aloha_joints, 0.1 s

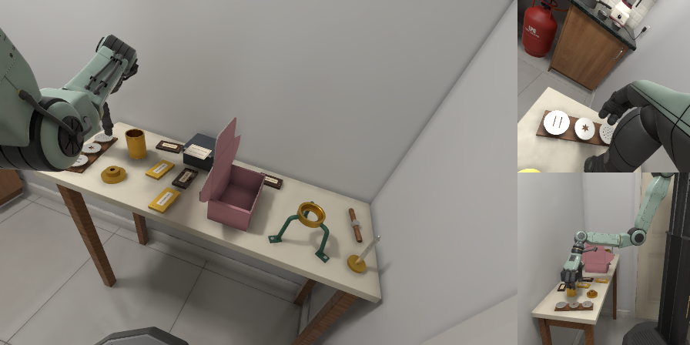R joints 6 15 84 31 -79 -59, 623 59 127, 0 -1 -100, 61 79 -1, 68, tips 20 12 149, 31 100 150, 8 99 150, -14 48 80. Torso joints 810. Base. Camera -107 -226 555, 74 -27 -62, -20 -96 18
[0.101, 0.267, 1.458, 0.540, -1.382, -1.023, 0.59, 0.020, 0.012, 0.149, 0.031, 0.100, 0.150, 0.008, 0.099, 0.150, -0.014, 0.048, 0.080, 0.810, 0.000, 0.000, 0.000]

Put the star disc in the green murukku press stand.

[0.043, 0.307, 1.309, 0.544, -1.254, -1.032, 0.60, 0.020, 0.013, 0.149, 0.031, 0.100, 0.150, 0.008, 0.100, 0.150, -0.014, 0.048, 0.081, 0.810, 0.000, 0.000, 0.000]
